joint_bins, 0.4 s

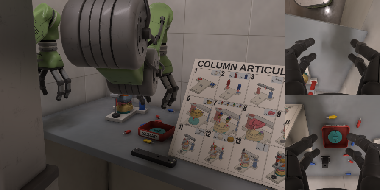R joints -3 -36 86 67 110 160 41, 423 -179 127, 0 0 -100, 31 95 0, 60, tips 19 -38 146, 18 38 146, -18 38 146, -18 -37 146. L joints -2 -42 88 71 110 160 14, 404 187 126, 0 0 -100, 14 99 0, 74, tips 18 45 147, 18 -45 146, -18 -45 147, -18 46 147. Torso joints 752. Base. Camera -383 -356 364, 93 26 -25, 27 -96 1

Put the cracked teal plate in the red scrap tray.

128 127 128 129 128 128 128 120 128 128 128 128 128 128 128 128 128 128 128 128 128 128 128 128 128 128 128 150 128 128 128 128 128 128 128 128 128 128 128 128 128 128 128 128
